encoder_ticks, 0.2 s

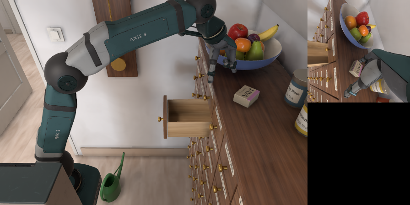R joints 70 15 63 67 -24, 258 -532 369, -23 -8 -97, 63 -77 -8, 69, tips 15 -11 123, 15 102 125, 6 43 75. Torso joints 570. Camera -342 -355 752, 77 6 -64, 4 -100 -4
2840,2224,2766,2810,1778,69,15,-11,123,15,102,125,6,43,75,570

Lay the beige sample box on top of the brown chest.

2839,2219,2772,2811,1781,70,15,-12,123,15,105,124,6,43,75,570
